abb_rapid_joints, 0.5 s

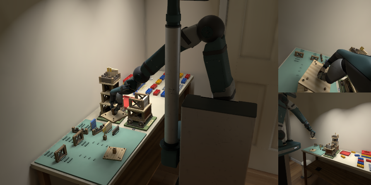R joints -85 6 128 4 26, 76 490 263, -25 15 -96, 44 90 3, 3, tips 15 32 124, 16 56 126, 6 45 62. Torso joints 676. Base. Camera -980 -78 931, 83 34 -44, 37 -93 -3
MoveAbsJ [-84.8,5.6,128.4,4.3,26.2], vmax, fine, tool0;
g_MoveTo 3.3;
Set_thumb [14.9,32.2,124.5];
Set_index [15.9,56.0,126.0];
Set_middle [6.5,45.0,62.4];
Set_torso [676.5];
Set_base [0.0,0.0,0.0];

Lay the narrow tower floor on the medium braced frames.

MoveAbsJ [-84.9,5.7,128.4,4.3,26.2], vmax, fine, tool0;
g_MoveTo 0.2;
Set_thumb [16.1,43.2,121.5];
Set_index [18.0,45.4,122.7];
Set_middle [6.5,44.9,62.2];
Set_base [0.4,0.0,-7.4];
